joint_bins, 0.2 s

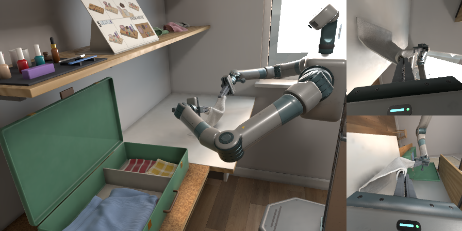R joints 59 52 -66 101 -45 47 -145, 596 -95 192, 3 96 -29, 26 28 93, 4. L joints 52 48 -51 94 131 -62 -145, 606 125 192, -4 -96 -29, 24 -29 93, 4. Torso joints 684. Base. Camera 38 1424 738, 48 -79 -38, -87 -49 -7

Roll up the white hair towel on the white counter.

130 126 130 124 137 129 140 4 132 127 128 125 135 129 145 3 129 128 128 128
